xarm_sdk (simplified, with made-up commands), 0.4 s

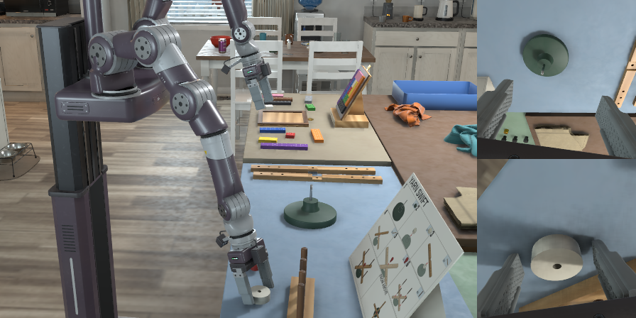R 467 -414 19, 29 -17 -94, 48 88 -1, 78. L 432 122 364, 31 -5 -95, 18 98 0, 94. Base. Camera 565 -1621 808, -11 93 -34, 99 12 0
right.set_servo_cartesian([466.9, -414.5, 19.4, -179.7, 19.7, 151.4])
right.set_gripper_position(705)
left.set_servo_cartesian([432.0, 122.3, 363.7, 180.0, 18.3, 169.8])
left.set_gripper_position(850)
base.move(0.0, 0.0, 0.0)

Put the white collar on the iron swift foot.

right.set_servo_cartesian([466.9, -413.7, 19.2, -179.6, 19.6, 151.7])
right.set_gripper_position(327)
left.set_servo_cartesian([432.4, 122.3, 363.6, 180.0, 18.3, 169.8])
